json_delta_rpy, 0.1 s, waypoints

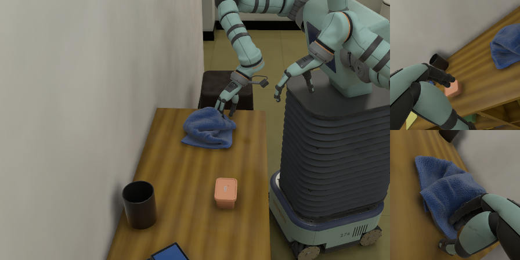R 518 89 14, 10 7 -99, 94 31 12, 25, tips 13 21 104, 18 59 105, 3 58 105. L 413 348 234, 0 0 -100, -100 0 0, 81, tips 13 10 103, 18 -89 104, 3 -90 105. Camera 893 1205 838, -18 -78 -60, -96 26 -4

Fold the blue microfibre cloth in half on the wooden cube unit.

{"right": {"position": {"x": 0.8, "y": 0.0, "z": -4.6}, "rotation": {"roll": 0.0, "pitch": -0.1, "yaw": -0.1}, "thumb": {"thumb_x": 0.5, "thumb_y": 1.1, "thumb_z": 0.5}, "index": {"index_x": 0.0, "index_y": -3.0, "index_z": 0.0}, "middle": {"middle_x": 0.0, "middle_y": -2.5, "middle_z": 0.0}}, "left": {"position": {"x": 1.3, "y": 0.2, "z": -0.2}}}
